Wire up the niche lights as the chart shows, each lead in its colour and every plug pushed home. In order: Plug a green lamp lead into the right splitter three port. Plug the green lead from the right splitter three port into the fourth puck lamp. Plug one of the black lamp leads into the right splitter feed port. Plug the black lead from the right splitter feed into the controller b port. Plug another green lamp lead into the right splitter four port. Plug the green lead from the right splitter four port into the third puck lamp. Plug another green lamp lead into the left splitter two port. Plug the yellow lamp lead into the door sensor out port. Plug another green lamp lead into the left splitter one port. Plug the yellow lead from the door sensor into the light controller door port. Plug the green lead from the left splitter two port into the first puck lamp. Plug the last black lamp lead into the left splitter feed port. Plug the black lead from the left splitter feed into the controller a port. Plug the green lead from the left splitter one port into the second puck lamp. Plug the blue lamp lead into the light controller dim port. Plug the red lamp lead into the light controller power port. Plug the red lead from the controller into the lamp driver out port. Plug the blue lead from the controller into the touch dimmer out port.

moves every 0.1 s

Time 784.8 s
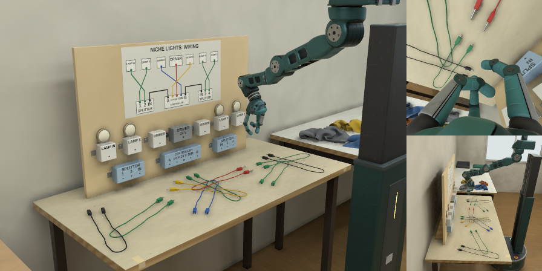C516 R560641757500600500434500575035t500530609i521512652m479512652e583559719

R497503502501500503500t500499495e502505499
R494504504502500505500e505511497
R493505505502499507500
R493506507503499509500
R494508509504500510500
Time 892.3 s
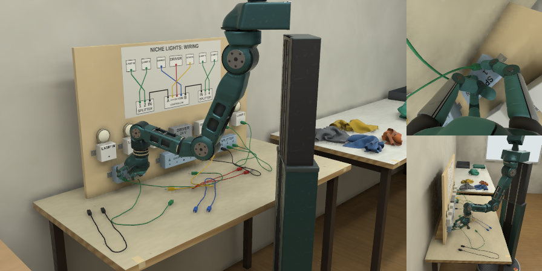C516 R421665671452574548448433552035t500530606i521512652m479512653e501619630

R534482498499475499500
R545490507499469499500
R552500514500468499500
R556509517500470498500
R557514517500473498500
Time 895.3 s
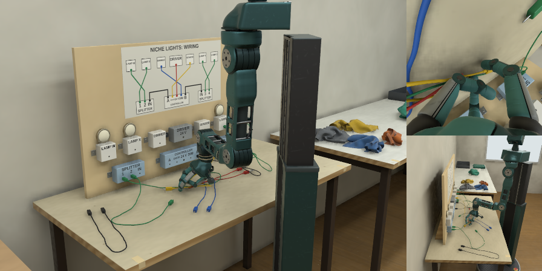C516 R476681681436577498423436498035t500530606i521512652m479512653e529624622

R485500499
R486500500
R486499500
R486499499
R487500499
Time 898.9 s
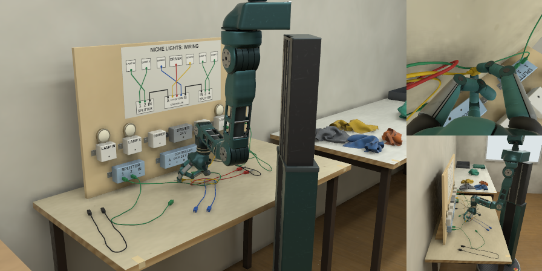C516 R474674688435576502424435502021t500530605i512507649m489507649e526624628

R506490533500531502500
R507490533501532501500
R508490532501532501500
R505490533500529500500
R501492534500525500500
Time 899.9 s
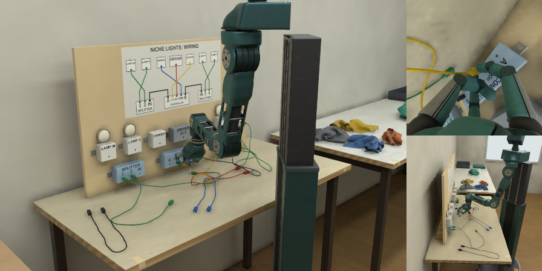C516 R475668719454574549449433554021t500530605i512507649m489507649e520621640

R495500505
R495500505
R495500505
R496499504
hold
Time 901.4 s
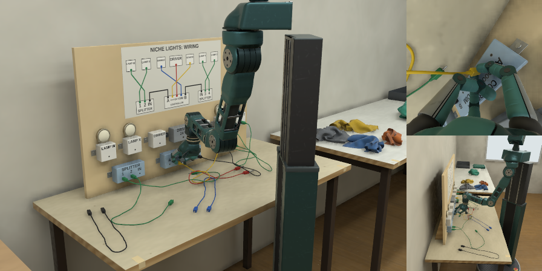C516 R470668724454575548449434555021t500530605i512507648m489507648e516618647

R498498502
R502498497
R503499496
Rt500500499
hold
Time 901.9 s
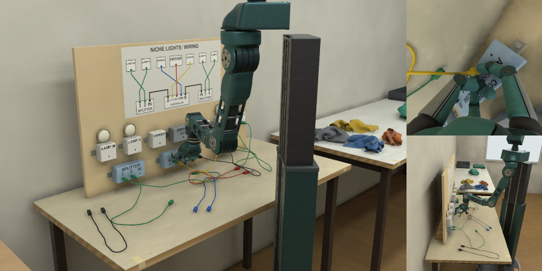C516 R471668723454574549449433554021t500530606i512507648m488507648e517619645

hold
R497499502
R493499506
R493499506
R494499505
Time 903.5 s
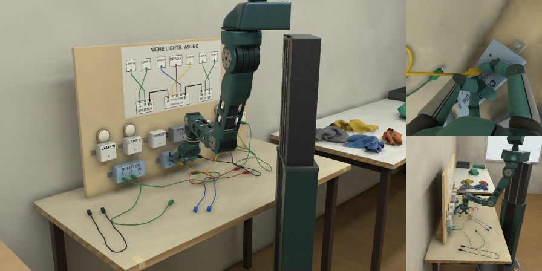C516 R470668724454574549449433554032t500530606i519511644m481511644e517619646

Ri514508502m486508502
Ri515508505m486508505
Ri509505505m492505505
Ri501501505m500500505
Ri494497504m507496504
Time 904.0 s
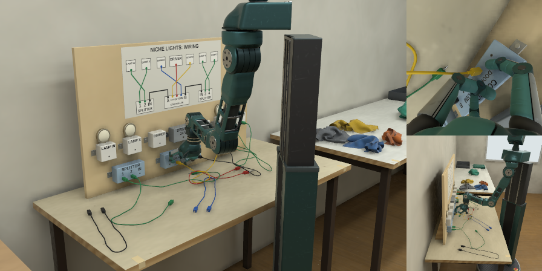C516 R471668723454574549449433554046t500530606i528516646m472516646e517619646

hold
hold
R501495498
R507489490500502500500
R513485472500507500500i501501499m498501499
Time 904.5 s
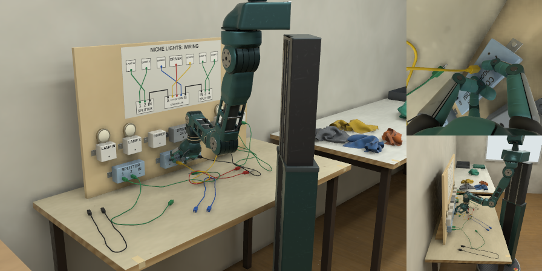C516 R471666722454574549449432554036t500530606i522513649m480512650e518620644

R514481456500512500500i500500501m499500501
R508486457500513500500i499499502m500500502
R502495477500508500500i499499503
R500500495m501499502
hold
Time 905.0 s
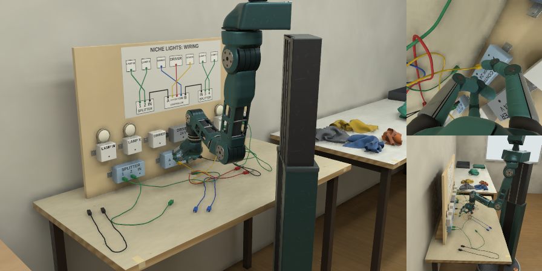C516 R476660706462574556459432561036t500530606i521512651m479512651e523623631

hold
hold
hold
R502498490500502500500
R502499480500506499500
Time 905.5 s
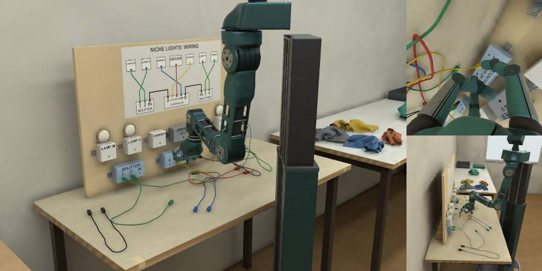C516 R476660706463574556459433562035t500530606i521512652m479512652e523623630

R496505465500513499500
R489512452499519499500
R486515446499523499500
R485516445499525499500
R484515447499526500500
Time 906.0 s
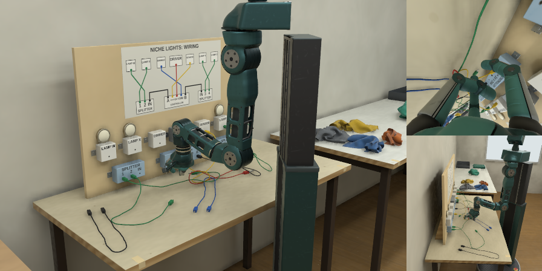C516 R472666681486575565482434573035t500530606i521512652m479512652e529625619

R484514447498527500500
R485511446498529501500
R486508445498530501500
R489504446498529501500
R491501450499528502500
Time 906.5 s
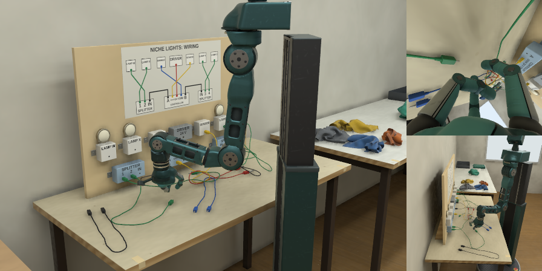C516 R466671652520576562521435573035t500530606i521512652m480512652e523624620

R494502463499521502500
R498504478499513501500
R499503491499506500500
R500501497
R500500500
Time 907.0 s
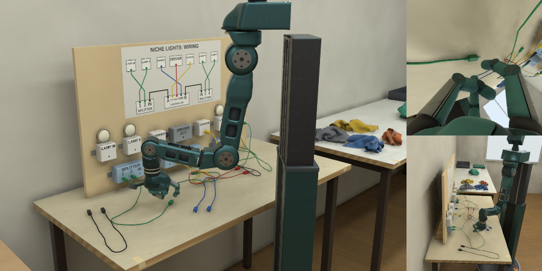C516 R465672640532577556538436567035t500530606i521512652m480512652e518624619

R500500500500500500500
hold
R501502502500495500500
R501505505500489501500
R502512505500487501500
R502518504500488500500
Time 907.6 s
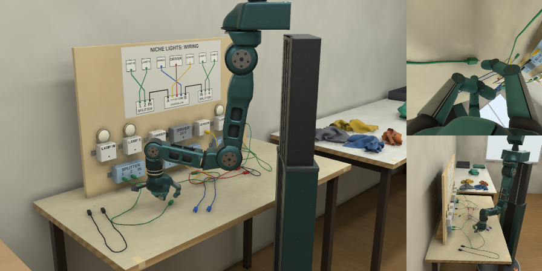C516 R465674642525577559530436571035t500530606i521512652m480512652e522624619

R502519503500492500500
R501515501
R500509500
hold
hold
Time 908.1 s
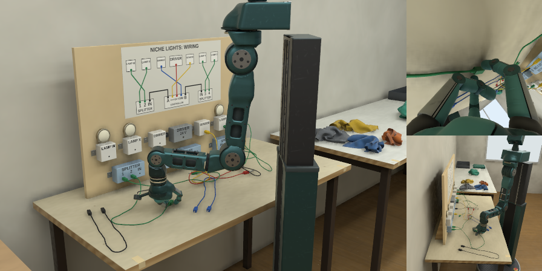C516 R465681643520577561525436573035t500530606i521512652m480512652e524624619

hold
Ri491495500m508495500
Ri483490492m518490491
Ri481489489m519489489
Ri481489488m519489488
Ri482490487m518489487
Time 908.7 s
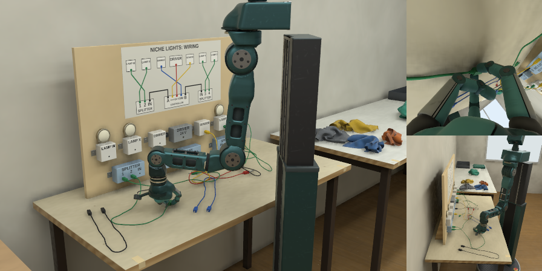C516 R465681643520577561525436573022t500530606i512507649m488507649e524624619

hold
hold
hold
Rt500499499
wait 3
R497492501501499501500
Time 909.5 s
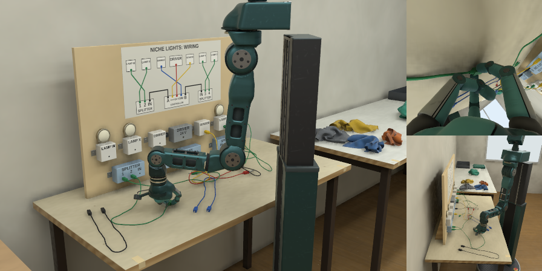C516 R465681643520577561525436573021t500529605i512507649m488507649e524624619

R492484502501496502500
R480477505502491504500
R470473508503486507500
R464471509503481509500
R463472509502479510500
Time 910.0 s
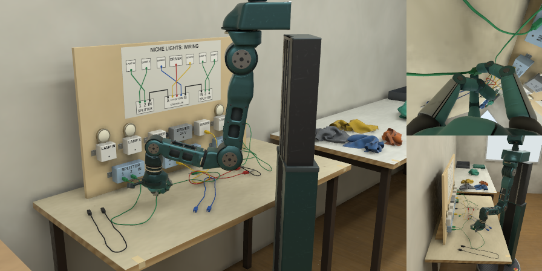C516 R455670645504576565518435574021t500529605i512507649m488507649e521624619

R463473509501478512500
R464474510500477512500
R465473510500476512500
R465473509499475512500
R467473509497475512500
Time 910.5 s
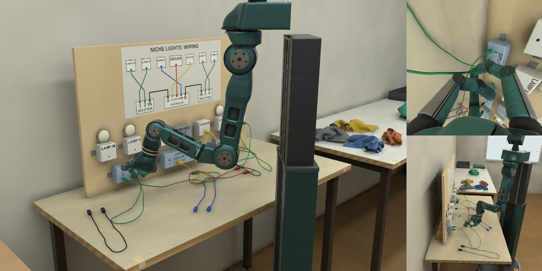C516 R432654650456571555497437578021t500529605i512507649m488507649e518624621

R467472511496475511500
R468473513495476510500
R469476514495478509500
R476483513497484506500
R483491512499492503500
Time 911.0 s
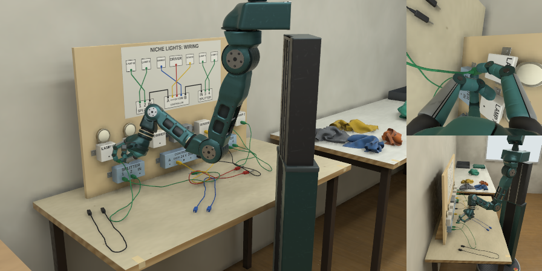C516 R415641656428564526475441577021t500529605i512507649m488507649e507621629

R490497509499497501500
R493500506
R495500506
R495500506
R495500506
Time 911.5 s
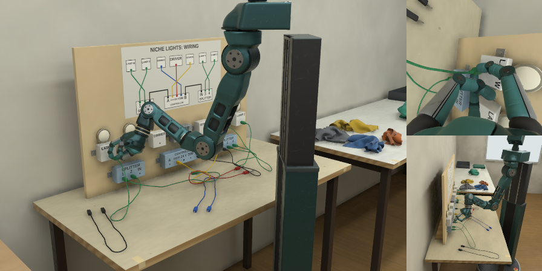C516 R411640660427564523474442577021t500529605i512507649m488507649e503619633

R495500505
R496499503
hold
hold
hold
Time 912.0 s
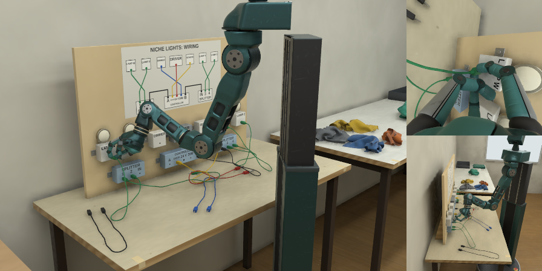C516 R410640661427564523474442577020t500529605i512507648m489507648e502618633

R493500506
R489500510
R487500513
R486499515
R486499513t500501501
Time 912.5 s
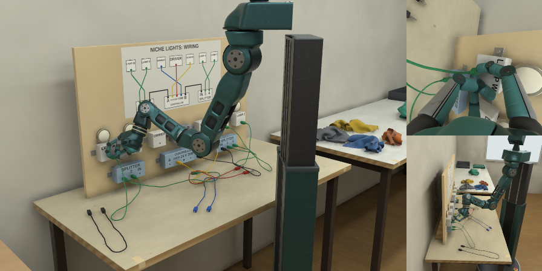C516 R408641663427565522473443577021t500529605i512507648m488507648e499617635

R489499510
R494499505
R499499501
R500499499
hold
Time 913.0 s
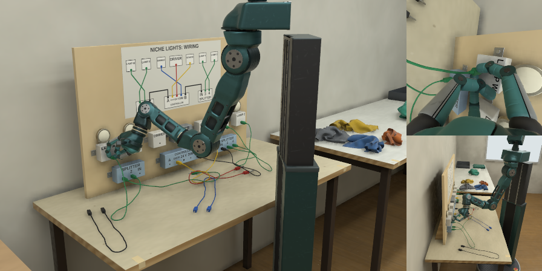C516 R408640663427564523474442577021t500530606i512507648m488507648e500618634

hold
Rt500499499i499499497m502499497
Ri509505498m491505498
hold
Rt500500501i509505498m491505498
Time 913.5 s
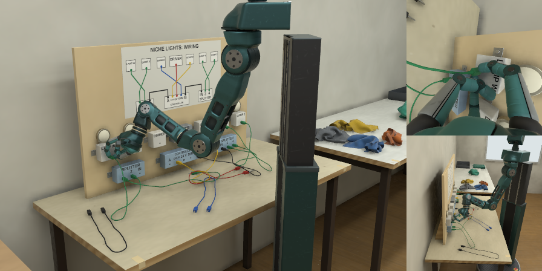C516 R408640663427564523474442577026t500529605i515509646m485509647e500617634

Ri509505501m490506500
Ri503502504m496502504
Ri498499504m502499504
Ri495497503m506497503
Ri497498503m503498503
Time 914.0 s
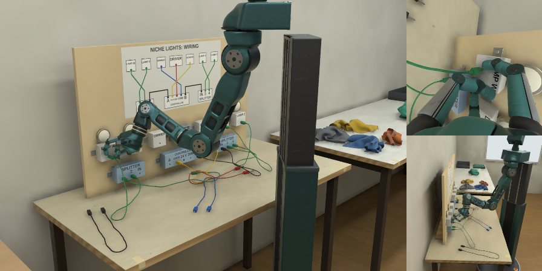C516 R408640663427564523474442577036t500529606i521512649m478512650e500617634

hold
Ri500500502m500500502
Ri500500501
R501499499
R507495496
R515490490501501499500
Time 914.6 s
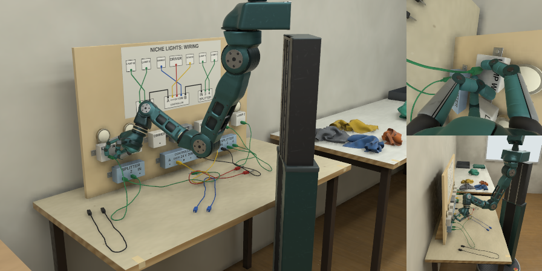C516 R409639662427564523474442577034t500529606i521512652m480512652e501618634

R524485476503504497500
R528486463505507494500
R514502455508510490500
R495522453510513486500
R482537457509512485500
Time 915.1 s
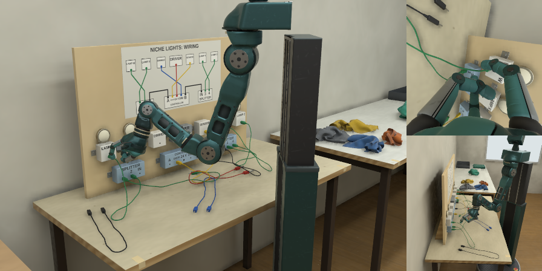C516 R418639644441570541476437574034t500529606i521512652m480512652e504620623

R477544464508510485500
R477545471506508485500
R479543476505506487500
R483541481503504489500
R487537485502503491500
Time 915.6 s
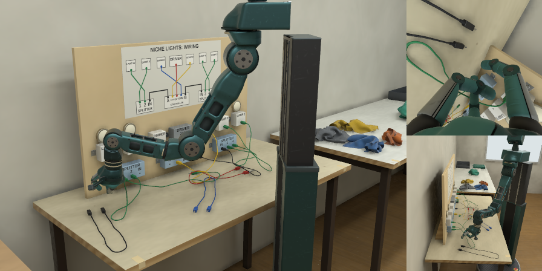C516 R407663629467575557470434569034t500529606i521512652m480512652e486612614

R492528490500502494500
R496519495499500497500
R499510499
hold
R501500500500500500500
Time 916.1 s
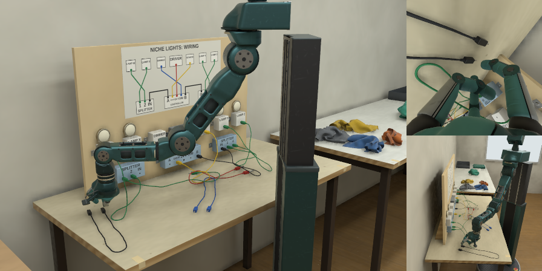C516 R405672626473577558468436569034t500529606i521512652m480512652e480608613

hold
hold
R500504500500498500500
R500509500500497500500
R501515500500498500500
